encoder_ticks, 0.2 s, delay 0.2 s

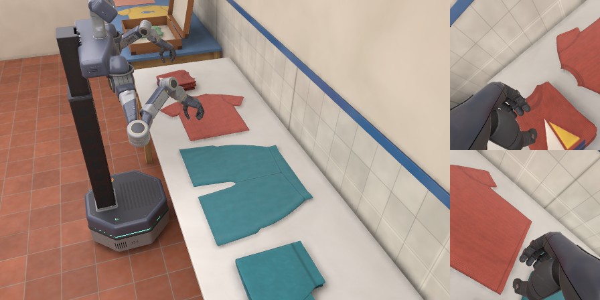R joints 82 69 -85 130 50 -80 44, 401 -257 136, 0 0 -100, 100 0 0, 30, tips 15 23 124, 21 68 125, 4 69 125, -12 70 122, -28 72 109. L joints 83 66 -65 126 62 -92 29, 403 305 190, 0 0 -100, -100 0 0, 30, tips 15 -23 124, 21 -68 125, 4 -69 125, -12 -70 122, -27 -71 109. Torso joints 542. Base. Camera -13 -1881 1226, 27 74 -62, 94 -33 1
2981,2831,1076,3529,2621,1137,2547,30,15,23,124,21,68,125,4,69,125,-12,70,122,-28,72,109,2989,2796,1304,3478,2753,1005,2377,30,15,-23,124,21,-68,125,4,-69,125,-12,-70,122,-27,-71,109,542,0,0,2048

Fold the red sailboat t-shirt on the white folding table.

3002,2797,1018,3524,2565,1167,2539,29,15,25,125,21,69,125,4,68,125,-12,69,122,-28,71,109,2925,2738,1184,3534,2609,1015,2489,29,15,-25,125,21,-69,125,4,-69,125,-12,-70,122,-27,-71,109,543,0,0,2048
